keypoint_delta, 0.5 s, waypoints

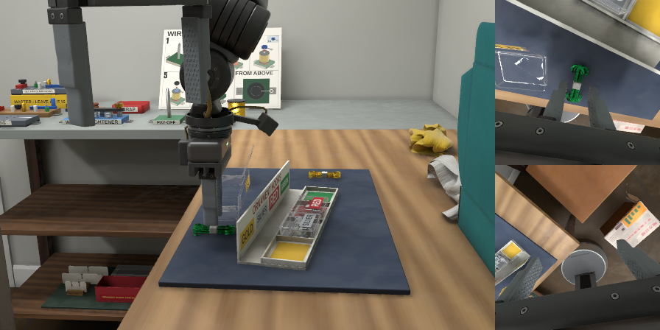R -86 70 459, 0 100 0, -64 0 -77, 110. L -58 297 797, 0 100 0, -10 0 -100, 30. Camera 1138, -1 27 96, 100 2 0

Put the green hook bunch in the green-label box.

R500500500500500500500500500 L500518501503499522498499480
